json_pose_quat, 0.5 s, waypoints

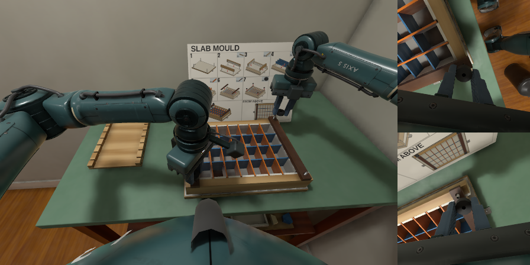R 574 -254 116, 0 0 -100, -10 -99 0, 26. L 324 27 109, -1 0 -100, -86 51 1, 27. Base. Head 3 46. Camera 110 4 477, 70 3 -72, 5 -100 0
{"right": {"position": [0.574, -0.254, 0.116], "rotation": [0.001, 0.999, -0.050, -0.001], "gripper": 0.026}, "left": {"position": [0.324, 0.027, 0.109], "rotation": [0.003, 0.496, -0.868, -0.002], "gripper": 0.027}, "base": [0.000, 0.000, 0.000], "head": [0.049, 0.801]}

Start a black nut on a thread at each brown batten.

{"right": {"position": [0.582, -0.244, 0.109], "rotation": [0.001, 1.000, 0.001, 0.000], "gripper": 0.000}, "left": {"position": [0.323, 0.026, 0.109], "rotation": [0.001, 0.499, -0.867, -0.001], "gripper": 0.000}, "head": [0.051, 0.801]}
